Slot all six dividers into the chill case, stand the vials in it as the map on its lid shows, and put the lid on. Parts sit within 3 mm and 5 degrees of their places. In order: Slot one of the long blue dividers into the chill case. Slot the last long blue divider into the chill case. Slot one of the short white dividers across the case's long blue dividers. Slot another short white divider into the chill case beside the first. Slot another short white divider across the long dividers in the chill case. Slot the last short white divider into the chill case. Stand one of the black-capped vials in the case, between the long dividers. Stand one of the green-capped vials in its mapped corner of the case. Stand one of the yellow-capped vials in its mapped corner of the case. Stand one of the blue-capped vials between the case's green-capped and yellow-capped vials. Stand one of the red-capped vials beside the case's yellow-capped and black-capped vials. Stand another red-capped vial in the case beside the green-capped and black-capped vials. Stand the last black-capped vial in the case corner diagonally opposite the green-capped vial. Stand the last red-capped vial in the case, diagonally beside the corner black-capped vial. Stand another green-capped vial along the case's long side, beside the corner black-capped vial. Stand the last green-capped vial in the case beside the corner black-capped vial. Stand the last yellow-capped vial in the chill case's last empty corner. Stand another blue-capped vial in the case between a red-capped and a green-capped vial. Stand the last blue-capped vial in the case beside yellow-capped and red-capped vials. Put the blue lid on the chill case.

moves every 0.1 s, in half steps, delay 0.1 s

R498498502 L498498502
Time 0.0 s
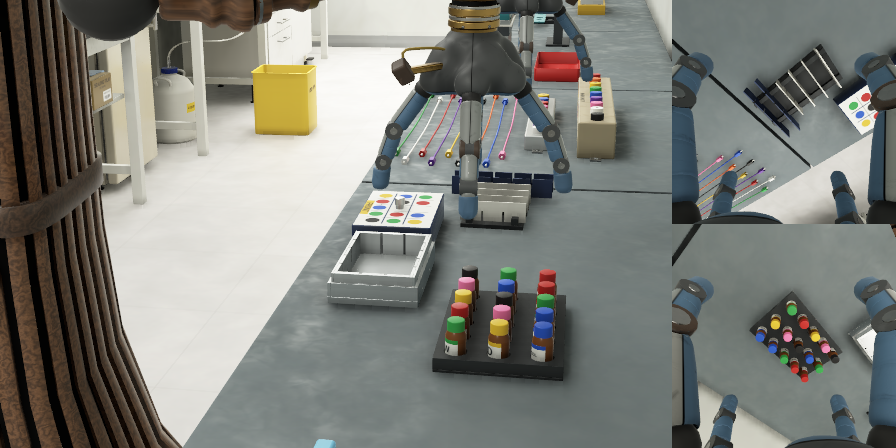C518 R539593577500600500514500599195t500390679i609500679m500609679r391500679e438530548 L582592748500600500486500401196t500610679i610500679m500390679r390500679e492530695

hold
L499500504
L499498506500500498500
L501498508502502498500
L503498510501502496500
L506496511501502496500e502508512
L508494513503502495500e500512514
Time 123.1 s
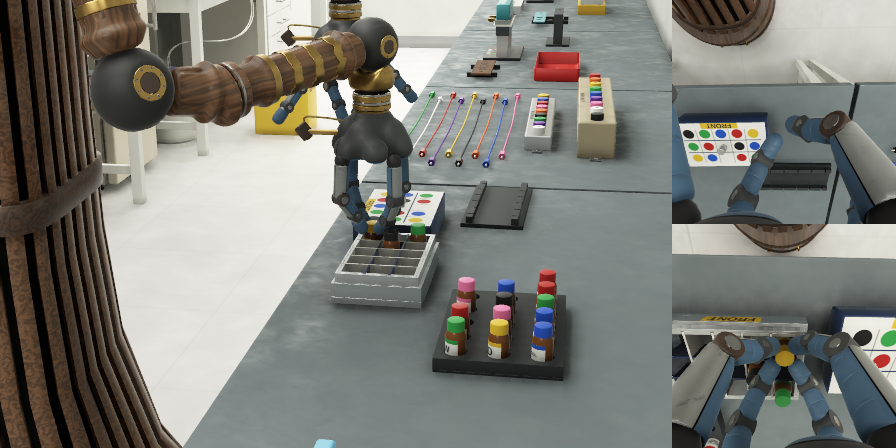C518 R511638676500600500583500556022t500480679i521500679m500521679r480500679e431570610 L503613759501600500447500585012t500516679i646500658m500484679r354500658e477490844

R498492498t500496500i504500500m500503500
R497468496i502500500
R503446490r499500500
R518438467
R533442447
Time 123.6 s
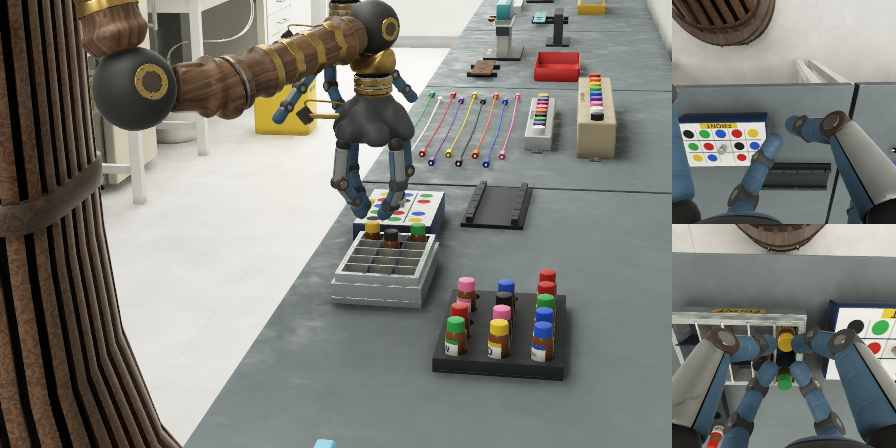C518 R512629675500600500583500556029t500475679i525500678m500524679r476500679e431570609 L503613759501600500447500585012t500516679i646500658m500484679r354500658e477490844

R547464427
R555488416
R559498411500502500500e532476455
R557500414e534474455
R557500414
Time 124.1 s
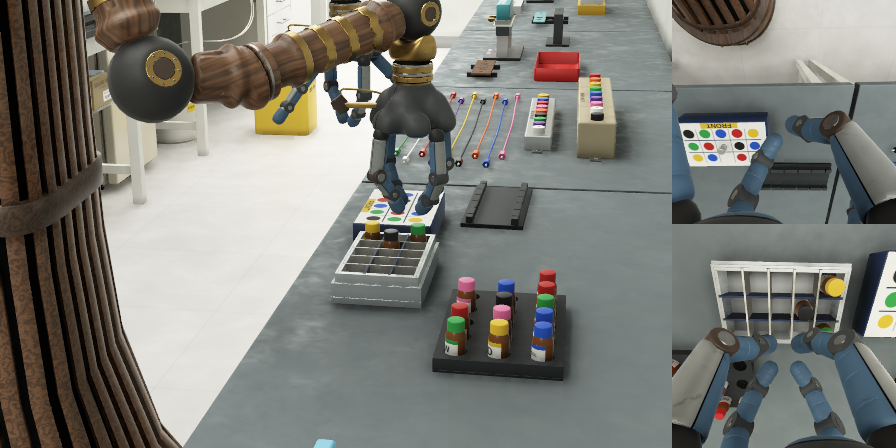C518 R527623654500600500583500556029t500475679i525500678m500524679r476500679e439565599 L503613759501600500447500585012t500516679i646500658m500484679r354500658e477490844

R557498414
R557498414
R557498412
R557498412500502498500
R555502416e538464469
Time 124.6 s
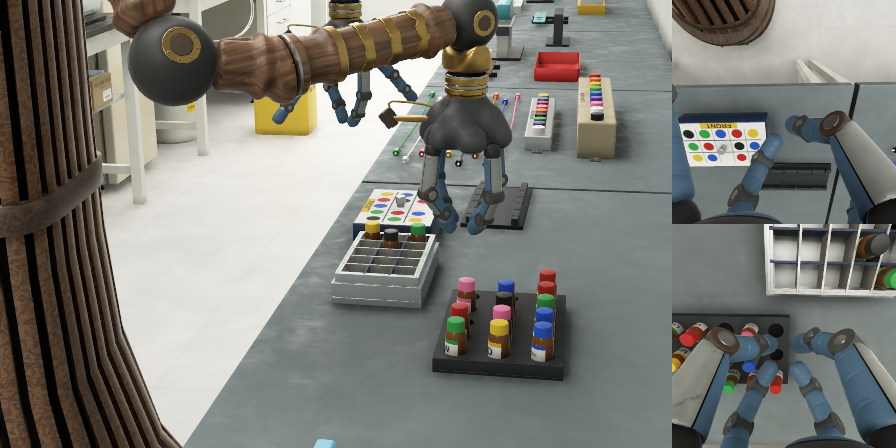C518 R544623630499600500583501556029t500475679i525500678m500524679r476500679e448557589 L503613759501600500447500585012t500516679i646500658m500484679r354500658e476490845

R548518425e537468475
R540534436
R525544460
R509544481
R499528494
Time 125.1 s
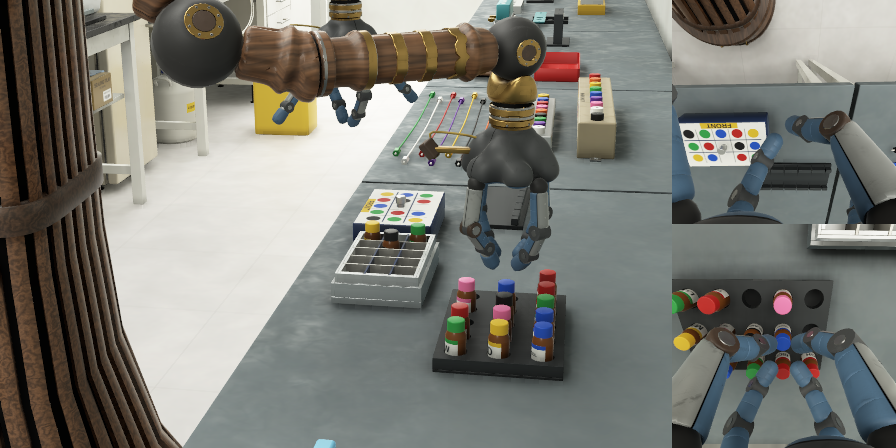C518 R556631613499600500583501555029t500475679i525500678m500524679r476500679e456551584 L503613759501600500447500585012t500516679i646500658m500484679r354500658e476490845

hold
hold
hold
R498512498500504500500
R500524498500506500500
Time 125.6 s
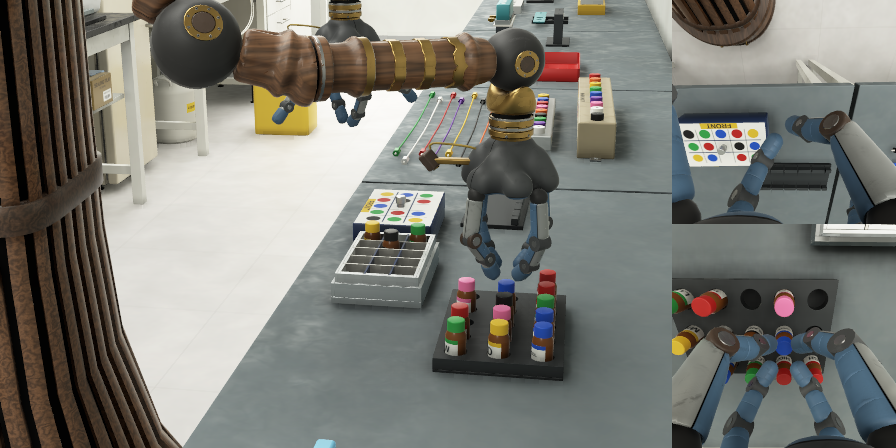C518 R556634613500600500584500555029t500475679i525500678m500524679r476500679e455551585 L502613759501600500447500585012t500516679i646500658m500484679r354500658e476490845

R498524498500504500500
R498520498
R498512498
R496502499
hold
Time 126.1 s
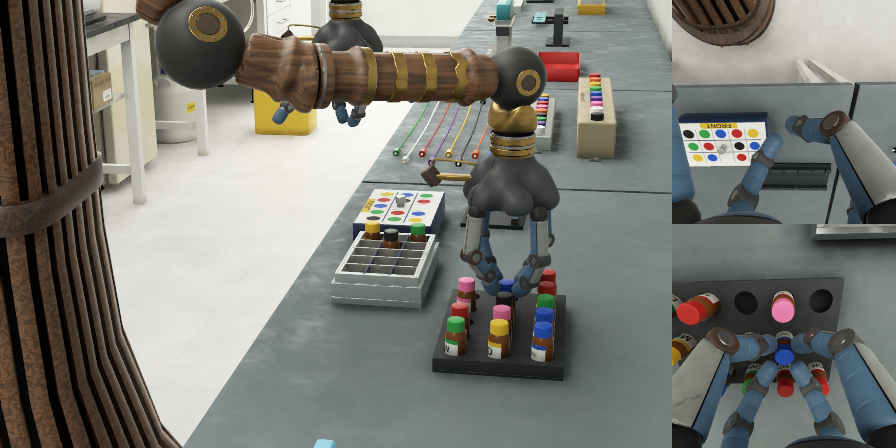C518 R556640613500600500585500553029t500475679i525500678m500524679r476500679e456552587 L503613759501600500447500585012t500516679i646500658m500484679r354500658e476490845

hold
R498500498500498500500t500502500i498500500m500498500r503500500
R498500498500496500500t500504500i496500500m500495500r505500500
R498498498500496500500t500504500
Rt500504500i496500500m500495500r505500500
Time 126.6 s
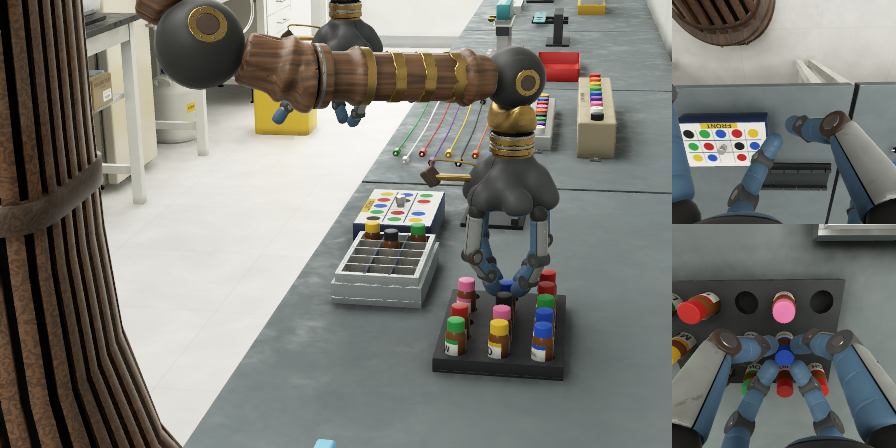C518 R556640613500600500584501554024t500478679i523500678m500522679r479500679e456552587 L503613759501600500447500585012t500516679i646500658m500484679r354500658e476490845

Rt500504500i496500500m500495500r505500500
Rt500502500i496500500m500495500r505500500
Rt500502499i497500499m500496498r504500498
R496496499t500507495i490500494m500489493r510500493
R496474501t500511493i484500490m500483489r516500489
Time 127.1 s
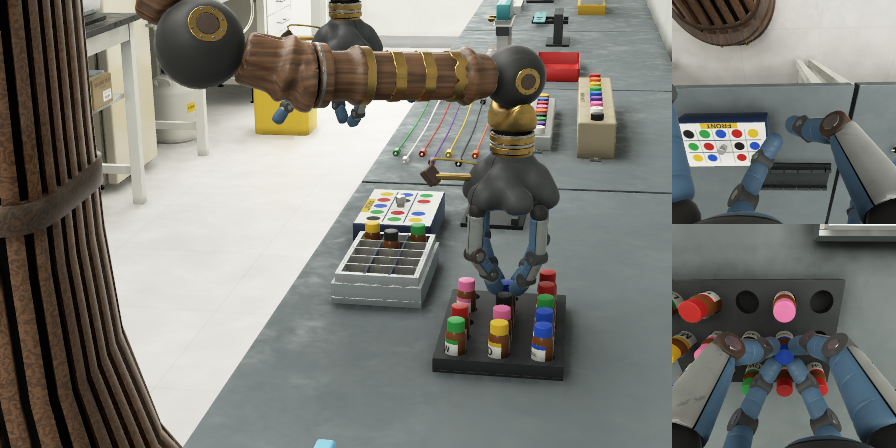C518 R556639613500600500584501555019t500480679i520500679m500519680r482500680e456552586 L503613759501600500447500585012t500516679i646500658m500484679r354500658e476490845

R495448505t500512494i483500490m500483490r517500490
R481434527t500511494e494496489
R469430551
R460430562500500500500
R457436568
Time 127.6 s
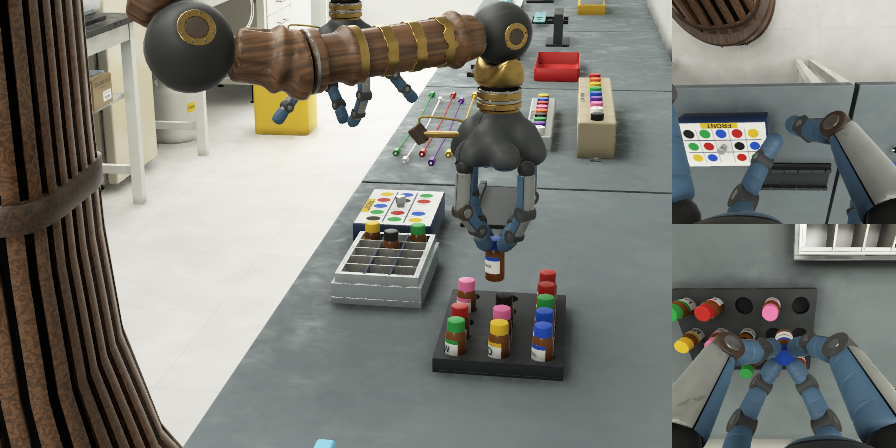C518 R551624621500600500584500555017t500481678i519500678m500518678r483500678e453552585 L503613759500600500447500585012t500516679i646500658m500484679r354500658e476490845

R454452577
R451468583e495514525
R447484588e494516529
R445496588e490520534
R445502588e491520538
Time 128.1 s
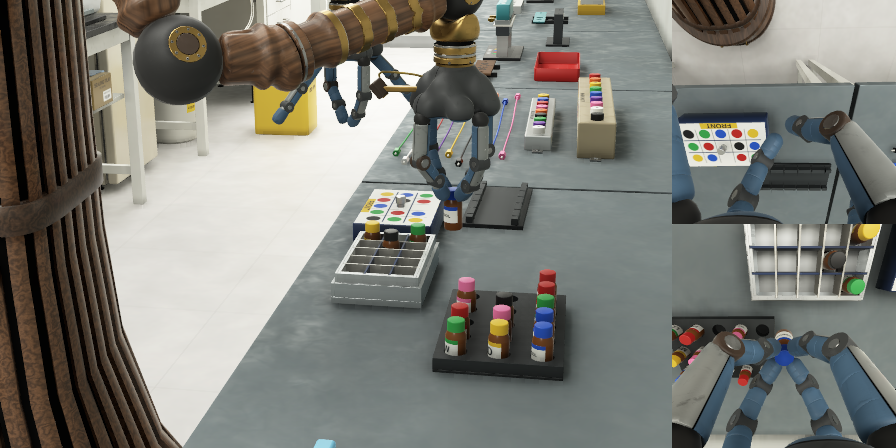C518 R538614643500600500584500554017t500481678i519500678m500518678r483500678e449557590 L503613759500600500447500585012t500516679i646500658m500484679r354500658e476490845

R445500588e493518539
R445500586e493516539
R447508584e493516539
R455528571e491516536
R465546555e486514532
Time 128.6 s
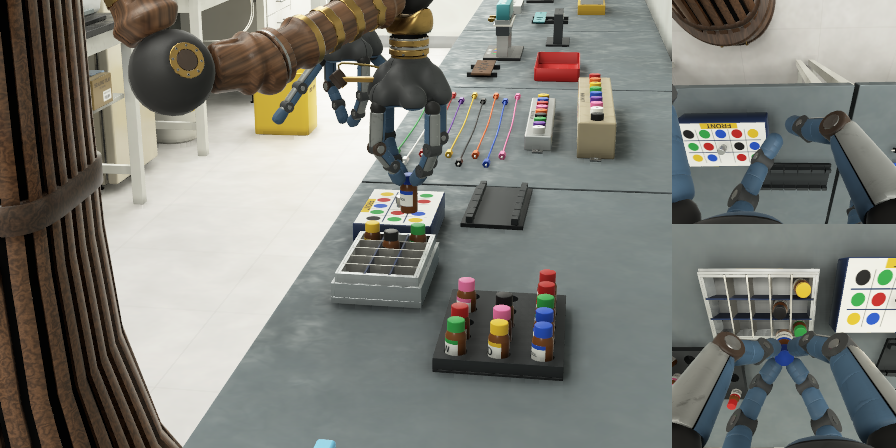C518 R524616668500600500584500555017t500481678i519500678m500518678r483500678e445563601 L503613759501600500447500585012t500516679i646500658m500484679r354500658e476490845

R478552533e487510522
R490546514e491506511
R494526503
R496506499
hold
